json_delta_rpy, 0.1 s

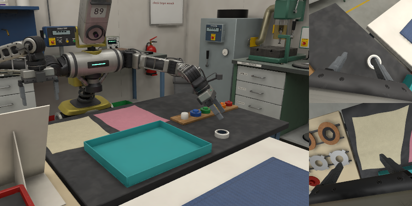R 309 -348 166, 0 0 -100, 0 100 0, 110. L 679 279 77, 51 36 -78, 57 -82 -1, 78. Base. Camera 1395 -621 473, -76 58 -30, 61 80 0

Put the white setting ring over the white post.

{"left": {"position": {"x": 12.6, "y": -11.2, "z": -2.4}, "rotation": {"roll": -0.5, "pitch": 0.7, "yaw": -2.6}}}
